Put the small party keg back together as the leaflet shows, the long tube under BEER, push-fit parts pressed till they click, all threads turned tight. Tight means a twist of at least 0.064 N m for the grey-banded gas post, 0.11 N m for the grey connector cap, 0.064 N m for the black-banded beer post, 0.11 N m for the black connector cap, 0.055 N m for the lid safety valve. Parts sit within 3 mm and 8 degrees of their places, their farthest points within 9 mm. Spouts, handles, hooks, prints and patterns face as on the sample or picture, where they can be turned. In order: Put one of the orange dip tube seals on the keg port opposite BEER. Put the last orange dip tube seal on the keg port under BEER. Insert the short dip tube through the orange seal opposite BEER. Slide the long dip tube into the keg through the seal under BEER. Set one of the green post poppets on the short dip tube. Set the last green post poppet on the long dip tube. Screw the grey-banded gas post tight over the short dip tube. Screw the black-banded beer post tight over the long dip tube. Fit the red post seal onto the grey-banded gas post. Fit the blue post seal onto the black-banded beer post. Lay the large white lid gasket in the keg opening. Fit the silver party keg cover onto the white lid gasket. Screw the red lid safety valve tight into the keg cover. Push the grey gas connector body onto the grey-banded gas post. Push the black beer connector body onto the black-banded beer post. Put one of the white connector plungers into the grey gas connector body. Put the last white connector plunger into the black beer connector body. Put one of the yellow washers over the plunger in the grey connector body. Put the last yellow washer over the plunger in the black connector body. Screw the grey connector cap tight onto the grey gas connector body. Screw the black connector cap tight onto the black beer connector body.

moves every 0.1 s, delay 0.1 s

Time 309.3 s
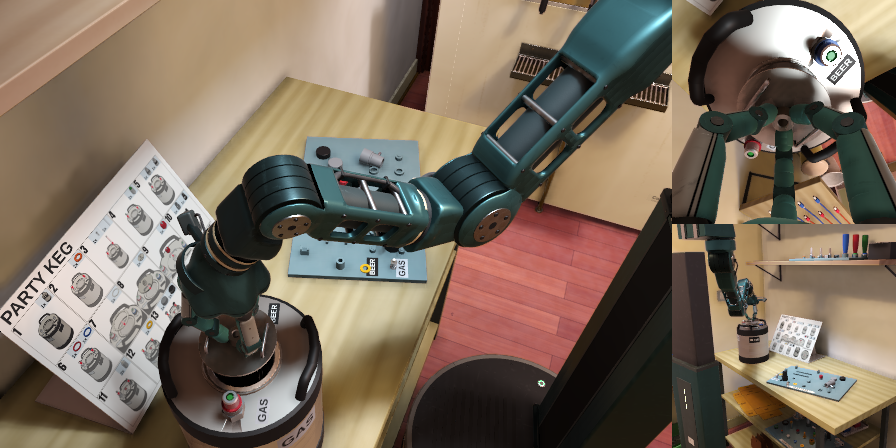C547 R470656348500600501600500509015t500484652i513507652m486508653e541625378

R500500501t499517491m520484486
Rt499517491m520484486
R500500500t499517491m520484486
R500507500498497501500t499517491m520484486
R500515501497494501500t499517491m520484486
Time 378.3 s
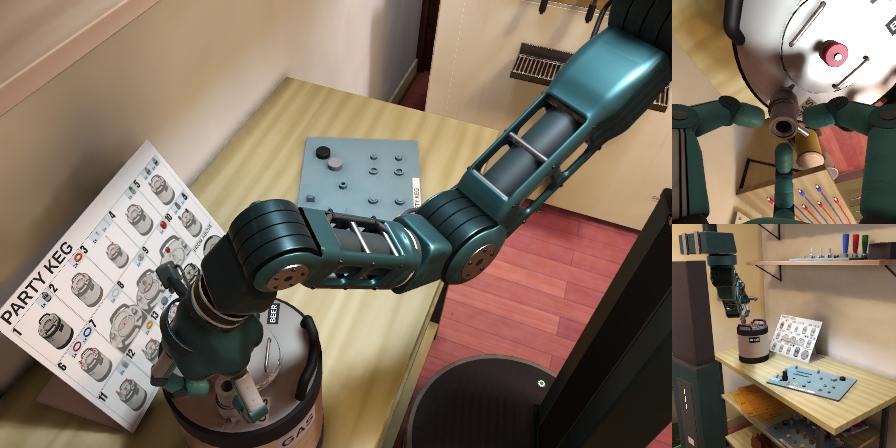C547 R469652330501600498598500517039t500472636i524514636m476514636e534627366

hold
hold
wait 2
R500501500e502497501
Re503494502
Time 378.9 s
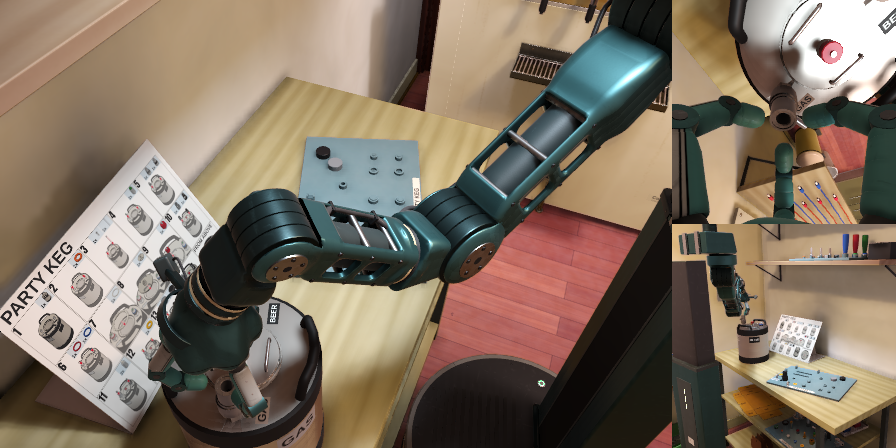C547 R470651330501600498598500517039t500472636i524514636m476514636e534627366

Re505492503
Re505491504
Re506489504
Re506487504
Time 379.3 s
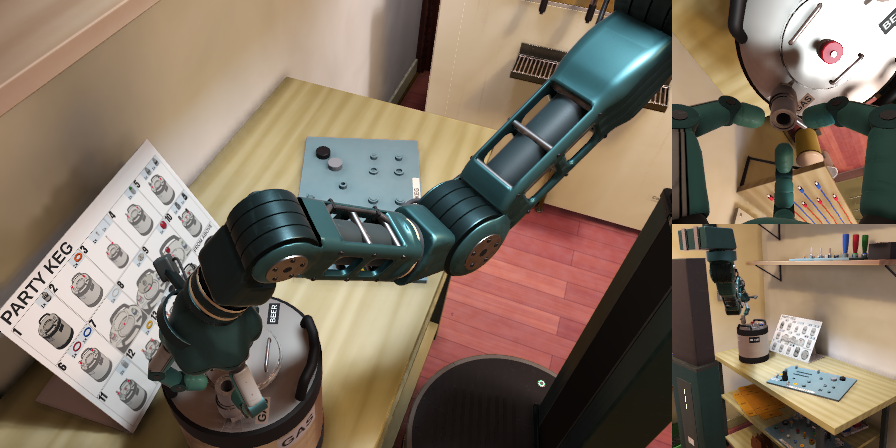C547 R470651330501600498598500517039t500472636i524514636m476514636e536623367

Re506487504
Re505488503
R500499500e504489503
Re504491502
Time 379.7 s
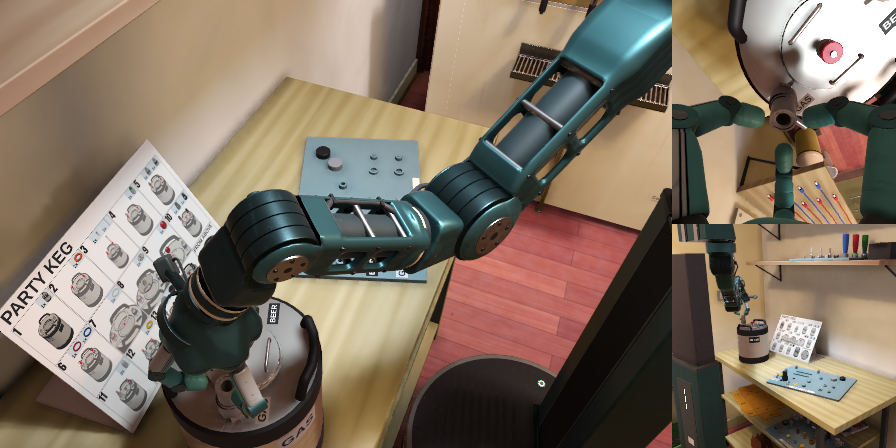C547 R469651330501600498598500518039t500472636i524514636m476514636e538617368

Re503493502
hold
hold
hold
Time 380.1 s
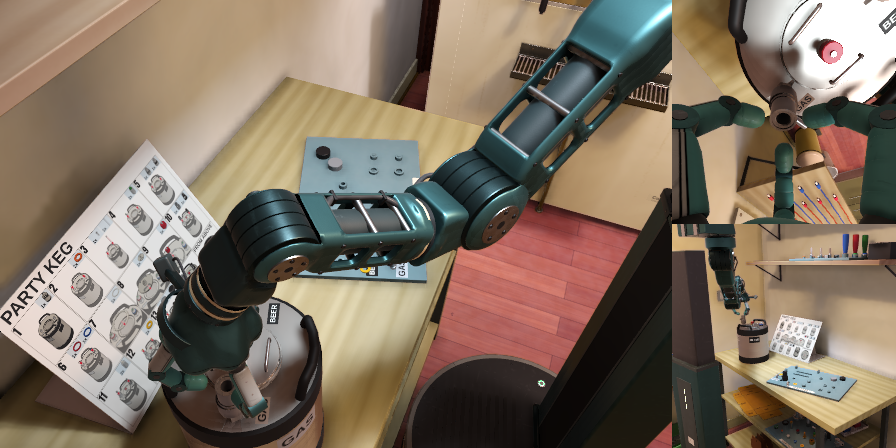C547 R470651330501600498598500517039t500472636i524514636m476514636e538616369

R499495512500505500500
R498492526500511500500
R497495542500518500500
R498500552500522500500
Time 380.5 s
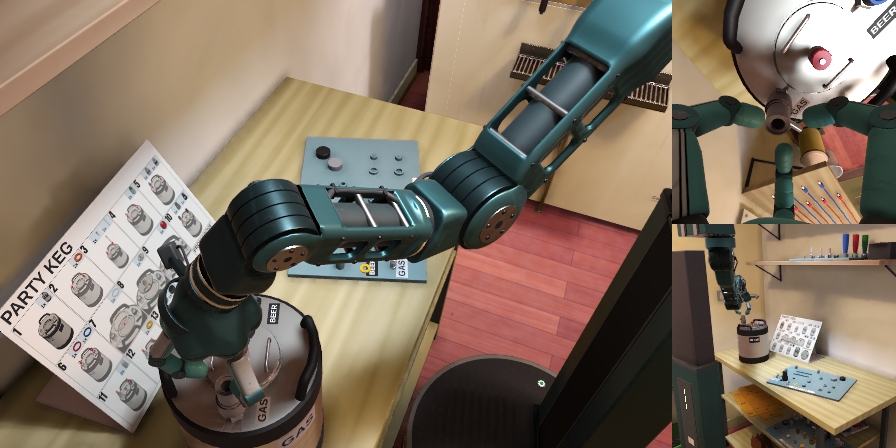C547 R469649336500600498600500508039t500472636i524514636m476514636e538618372

R500505560500526500500
R503510563500528499500
R506512563501529499500
R509512561501529499500
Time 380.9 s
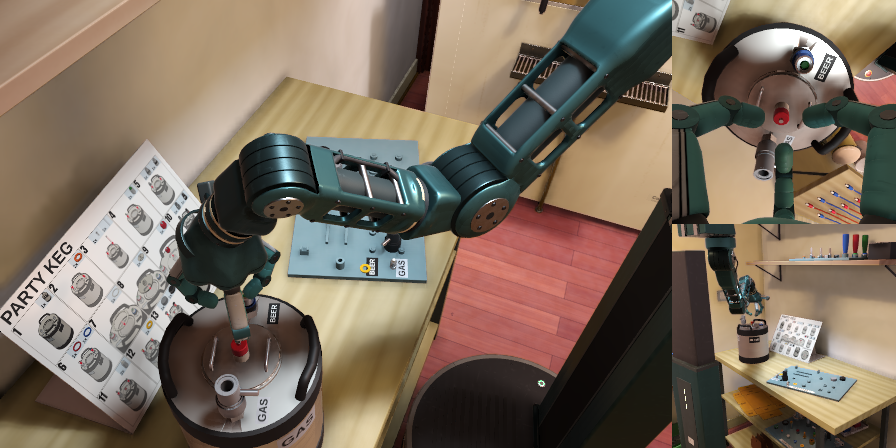C547 R469652361500600497596499471039t500472636i524514636m476514636e541624382

R513513559501528499500
R516516559501529499500
R519521557501529499500
R521525554501529500500
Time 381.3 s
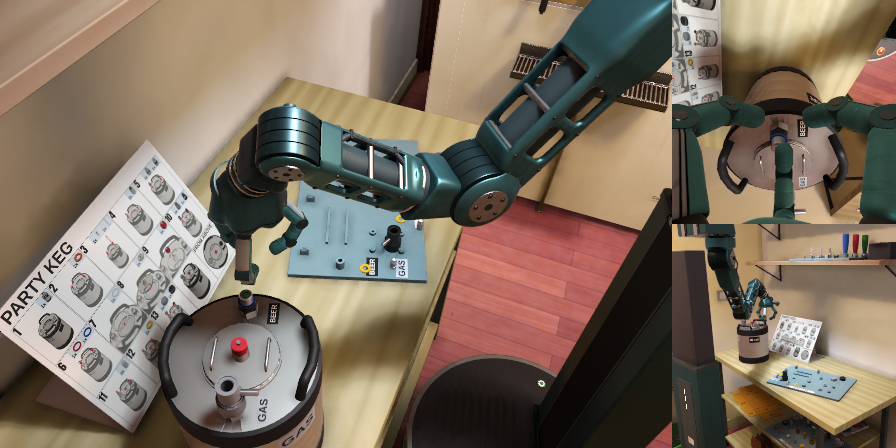C547 R474658385500600498576499435039t500472636i524514636m476514636e546630392

R523528552501529500500
R525529550501529499500
R528528547501528499500
R530528544501528499500
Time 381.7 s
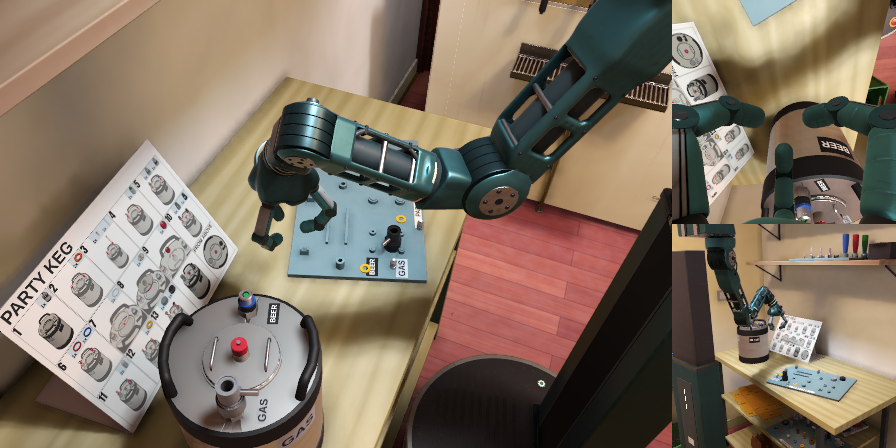C547 R483669407499600498543499410039t500472636i524514636m476514636e554635400

R532527542501529499500
R533527540501529499500
R535526536501529499500
R536526533501529500500
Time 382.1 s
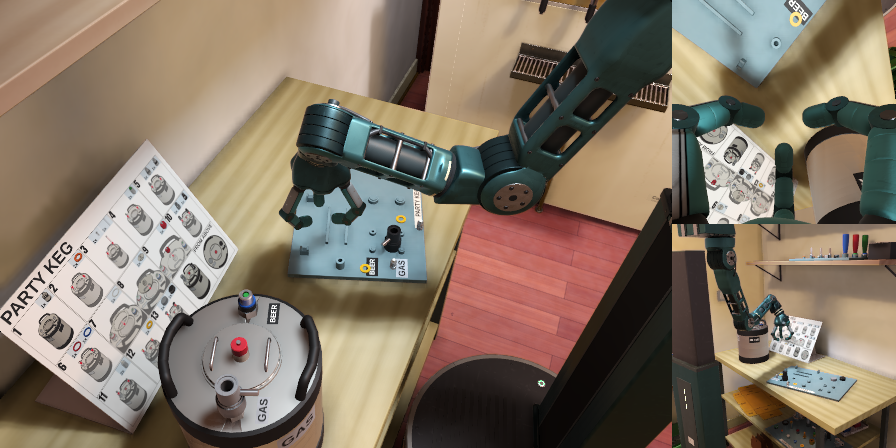C547 R496680424499600499504499400039t500472636i524514636m476514636e562639405

R537525531500529500500
R539525528500528499500
R539524525500528499500
R539524522501529499500
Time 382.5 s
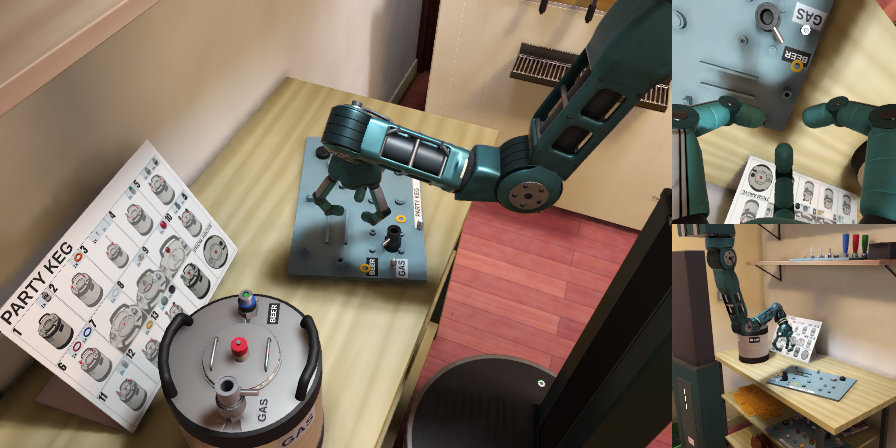C547 R512691436499600499464499407039t500472636i524514636m476514636e571641408

R537523519501527499500
R534523515500524499500
R523525509500516500500
R512526504500508500500
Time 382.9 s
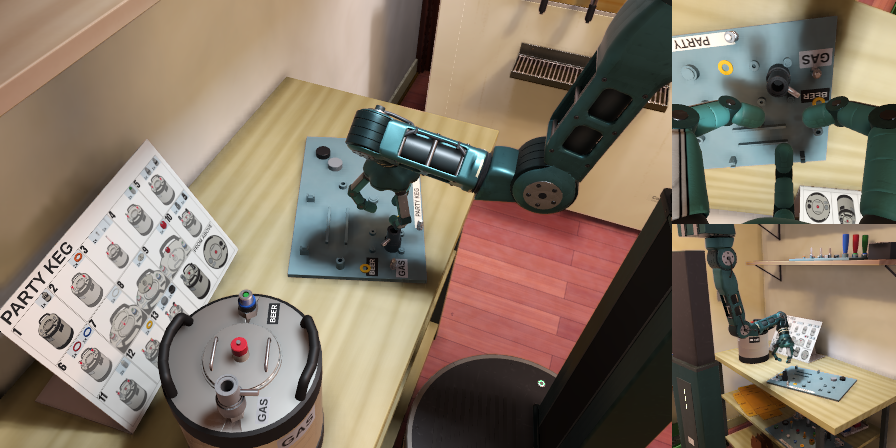C547 R526700444500600499432499426039t500472636i524514636m476514636e577643409

R503517501
hold
hold
hold
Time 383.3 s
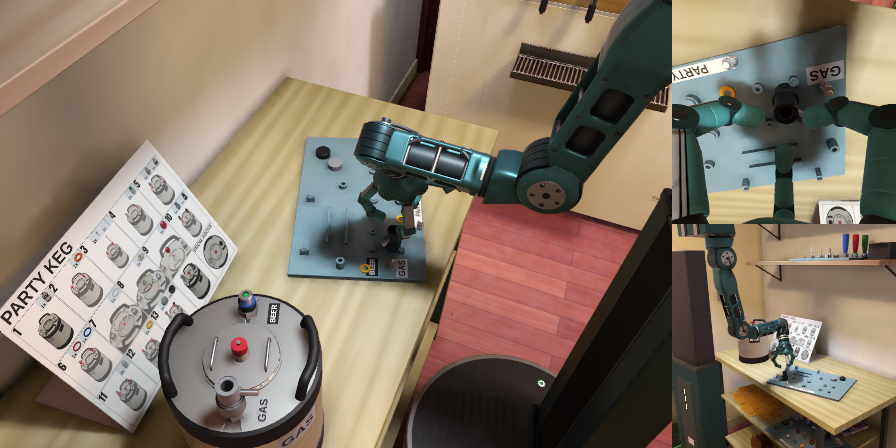C547 R528706445500600499430499429039t500472636i524514636m476514636e577643409

hold
hold
R500509499501504499500
R499518498501507499500
R499521498
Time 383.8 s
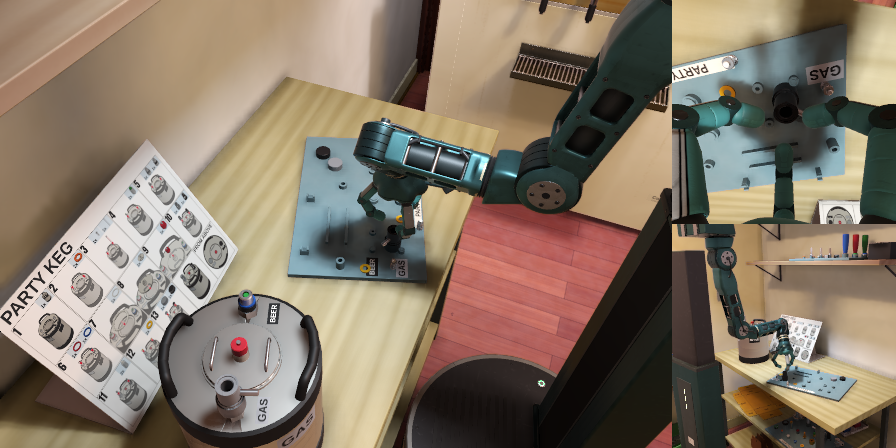C547 R528708444500600500427500431039t500472636i524514636m476514636e576642410

R500517499500502500500
R501510500
R500503500
hold
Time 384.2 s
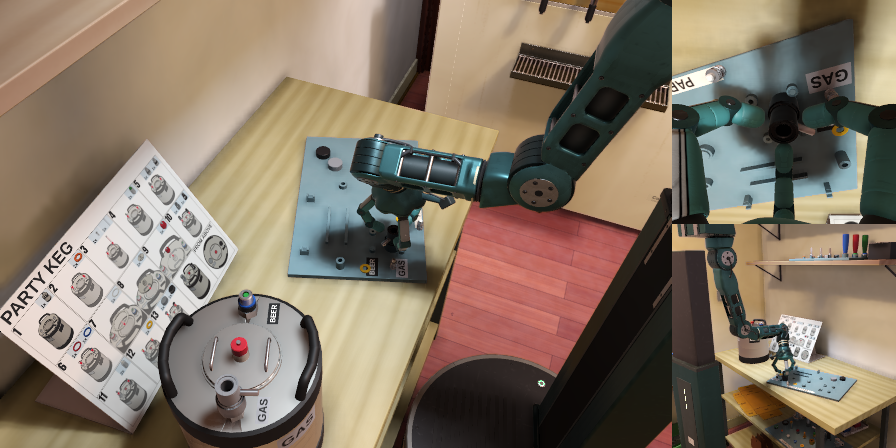C547 R528714444501600500425501434039t500472636i524514636m476514636e575642410

hold
R500500500t500504500i498499500m502499500
Rt500506500i496498500m504498500
Ri496498500m504498500
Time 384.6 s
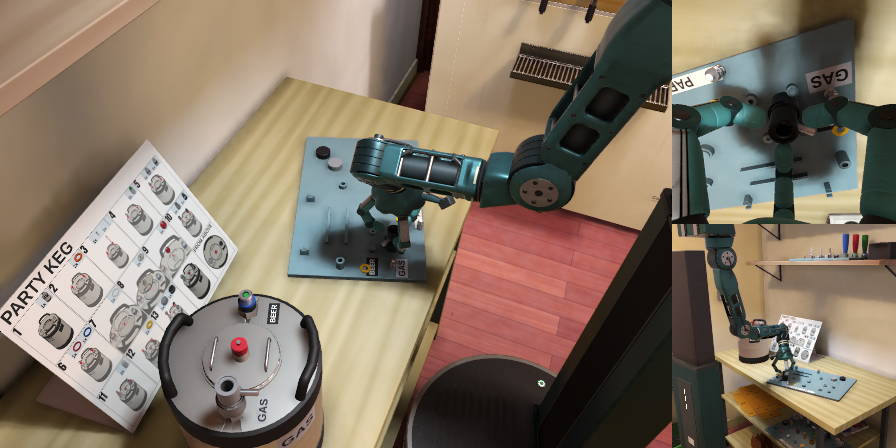C547 R528714444500600500425501434034t500475636i522513636m478513636e575642410

Rt500504500i496497500m504498500
Ri496497500m504497500
Rt500502500i496497500m504498500
Rt500503500i496497500m504497500
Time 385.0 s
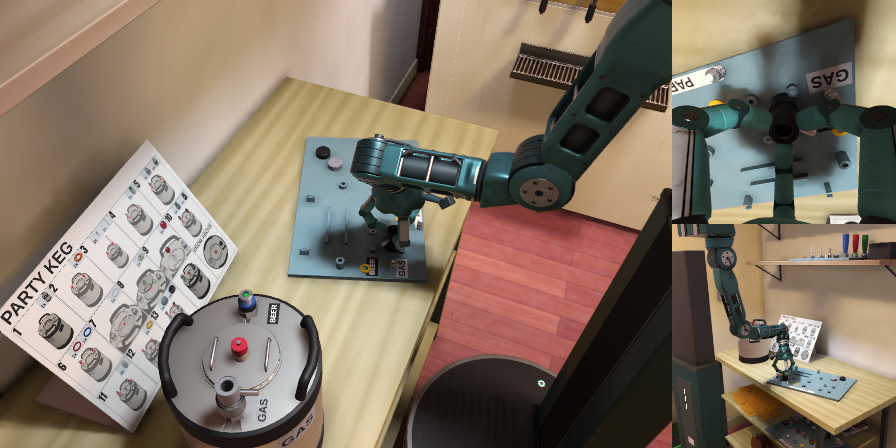C547 R528714444501600500425501434025t500479637i518510637m482510637e575642410

Rt500500499i498499498m502499498
Rt500504497i493496495m507496495
Rt500507494i489494491m511493491
Rt500508495i488493492m512493492
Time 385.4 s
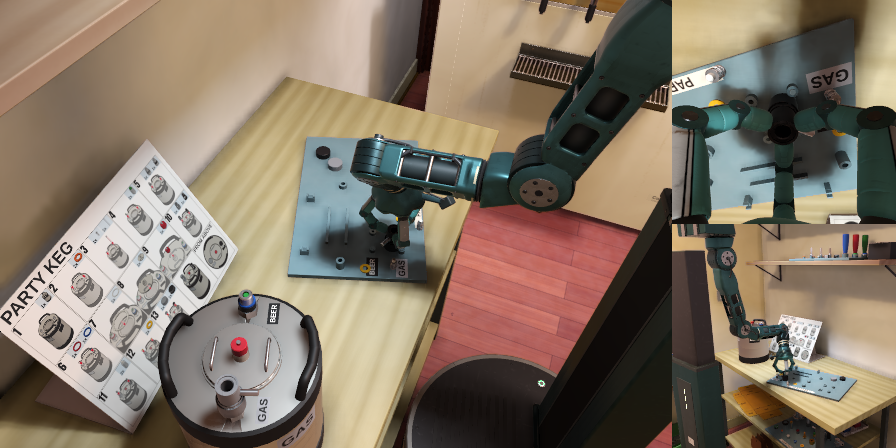C547 R528714444501600500425501434022t500480635i516509635m483510636e575642410

hold
hold
R497489499500498500500
R492478497500494500500
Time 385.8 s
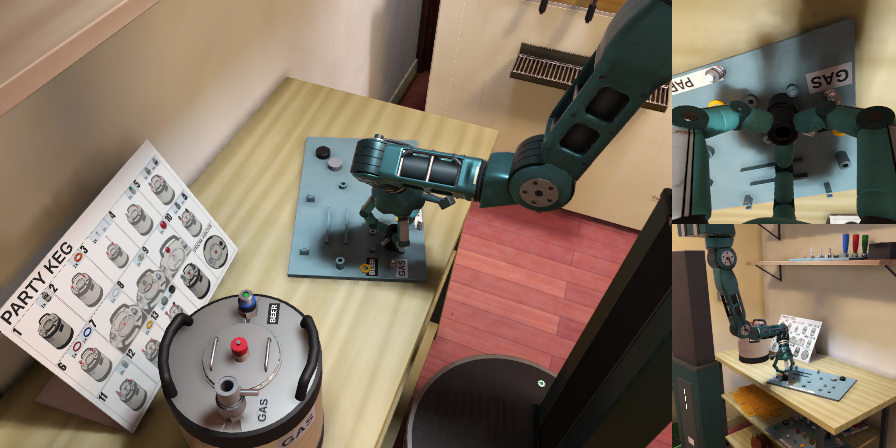C547 R527713444501600500426501433022t500480635i516509635m483510636e575642410

R483473493500486500500
R475474490500479500500
R469475486500474500500
R466475483500472500500
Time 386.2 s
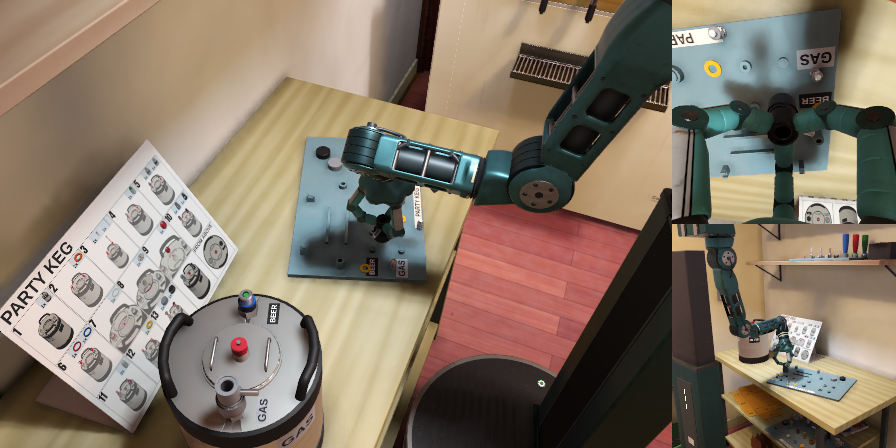C547 R518702440500600501446501416022t500480635i516509635m483510636e572642409

R466474481500471500500
R466473479500471500500
R468473477500471500500
R468472475499471500500
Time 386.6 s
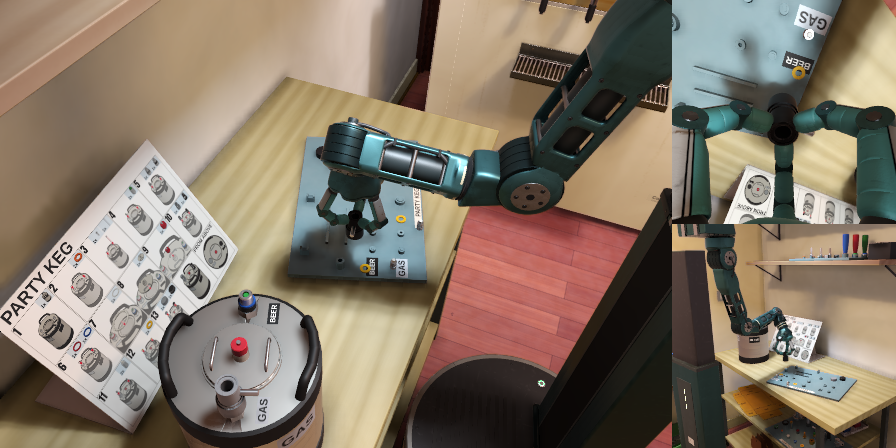C547 R505691431501600501484501401022t500480635i516509635m483510636e567640406

R469472473499471500500
R470471471499471500500
R471471469500471500500
R472470467500472501500
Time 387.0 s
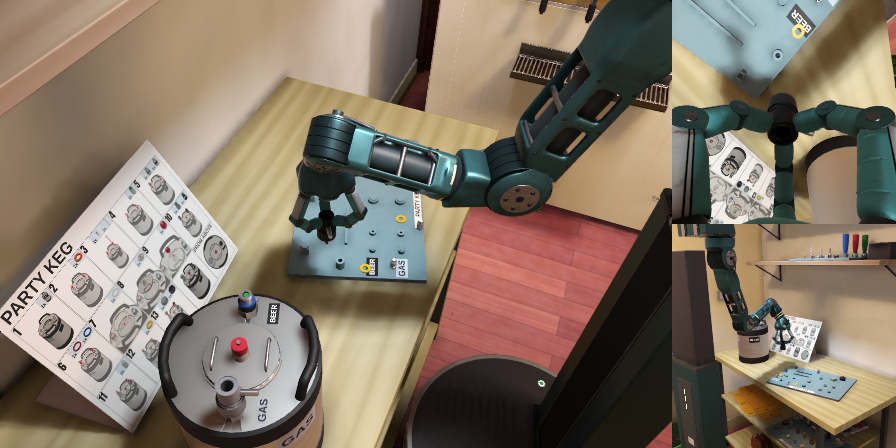C547 R492680419501600501525501403022t500480635i516509635m483510636e560638403

R473470465499472501500
R474470463499471500500
R475469462499471500500
R477468460500471500500
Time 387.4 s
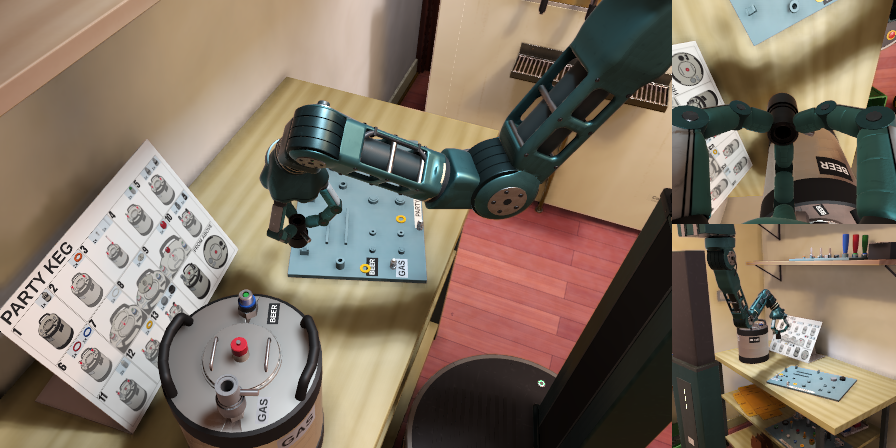C547 R482667404501600501562500421022t500480635i516509635m483510636e553635398

R479468458500471500500
R480467456499471500500
R482467455499472500500
R483467454499472500500
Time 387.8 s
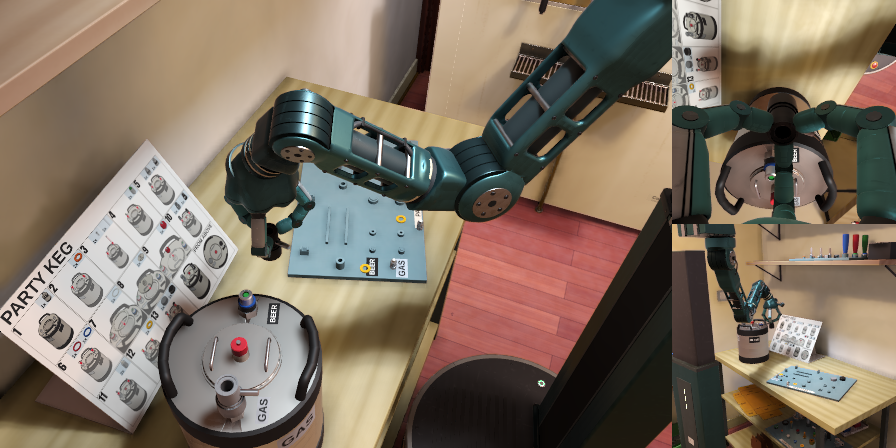C547 R474654386500600501588500453022t500480635i516509635m483510636e545629392

R486472456499473500500
R489478459499476500500i490493493m511492492
R493490468500482500500
R496499478500488500500
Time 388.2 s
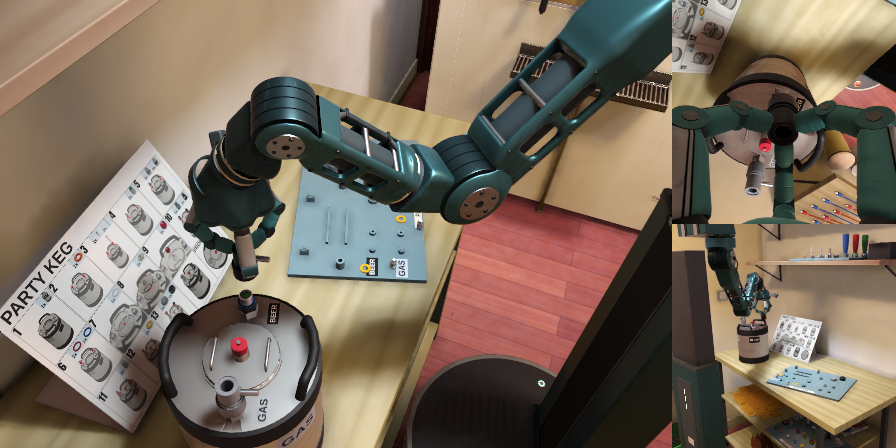C547 R469645369500600501599500485022t500480635i516509635m483510636e539623385

R498503489499493500500i490493493m511492492
R499501497i490493493m511492492
Ri490493493m511492492
Ri490493493m511492492
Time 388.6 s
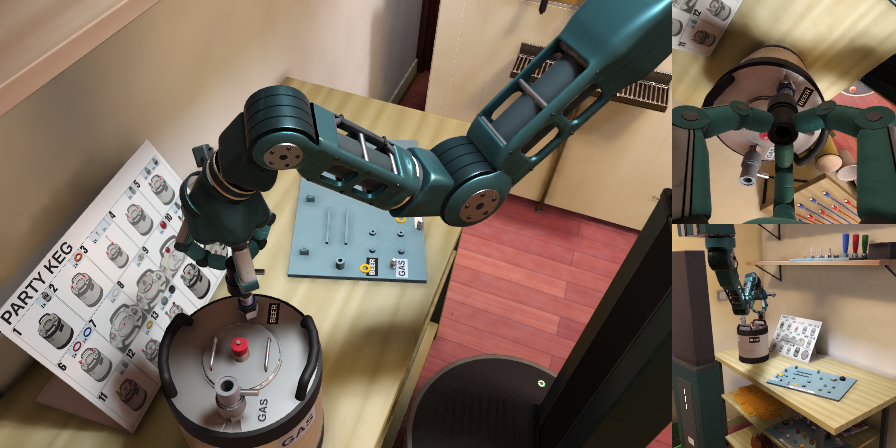C547 R469645367500600500600500491022t500480635i516509635m483510636e539623384

R501501501i490493493m511492492
R503508500500501499500i490493493m511492492
R504515500500501498500i490493493m511492492
R503519500i490493493m511492492
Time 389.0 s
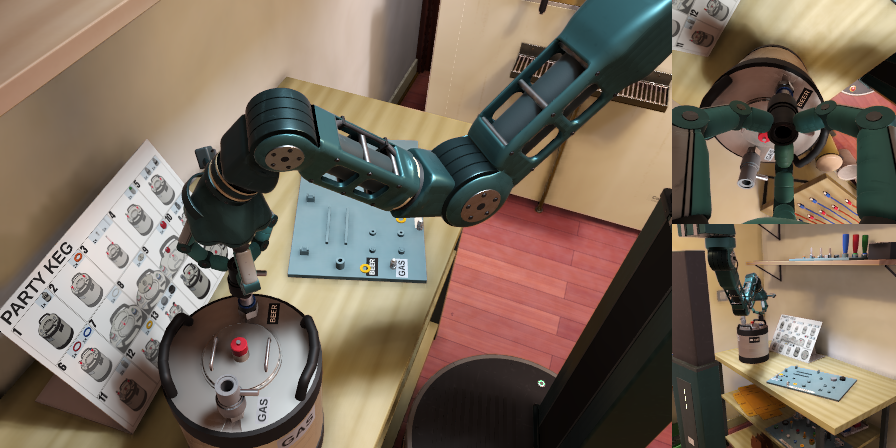C547 R470649367502600500599498490022t500480635i516509635m483510636e540624385

R501518500i490493493m511492492
R501516500i490493493m511492492
R500511500i490493493m511492492
R500506500i490493493m511492492
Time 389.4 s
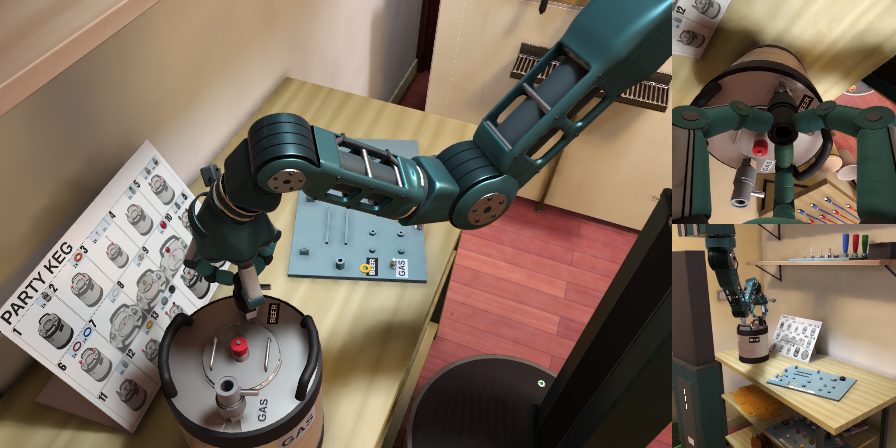C547 R470655367502600500599498490022t500480635i516509635m483510636e542626385

Ri490493493m511492492
Ri490493493m511492492
Ri490493493m511492492
R501500500t500509495i487491491m513490490
R501502500t500515490i480487483m520486482
R501505500t500517488i478486480m522485479
R501507500i478486480m523485479
